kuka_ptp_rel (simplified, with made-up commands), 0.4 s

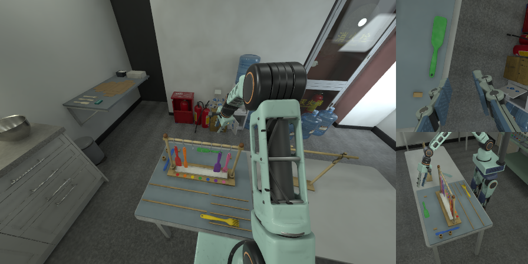R joints -12 40 -4 90 16 27 58, 680 131 1034, 39 15 -91, 80 44 41, 37. Torso joints 456. Base. Camera 2 149 1599, 73 13 -67, 17 -98 0

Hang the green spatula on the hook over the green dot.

PTP_REL {A1 2.72, A2 15.89, A3 -1.03, A4 -15.47, A5 4.95, A6 11.83, A7 8.60}
